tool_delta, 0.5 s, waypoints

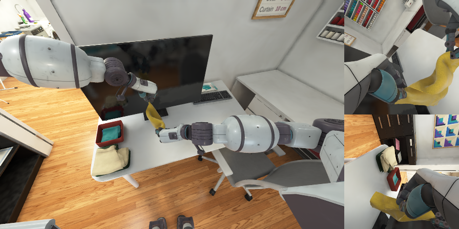R -36 544 366, -20 65 74, -96 0 -27, 0, tips 18 57 150, 30 65 153, 5 70 154. L -131 439 517, -9 94 34, -96 1 -27, 0, tips 21 -49 154, 29 -63 155, 9 -62 155. Base. Head -5 48. Camera 1073, 0 74 67, 100 0 0

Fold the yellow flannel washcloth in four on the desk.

R500500500500500500511t504485504i500509502m501504501 Lt505463482i499526488m499513493 B500500500
